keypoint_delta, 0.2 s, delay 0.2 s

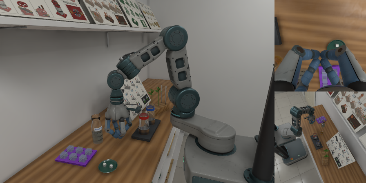R -92 433 706, 1 100 0, -89 1 -45, 9, tips 0 -14 154, 13 0 154, 0 13 154, -14 0 153. Base. Camera 564, -1 31 95, 100 2 0

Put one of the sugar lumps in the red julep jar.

R466530437511499505487499495t500494503i507500504m500507504r494500504
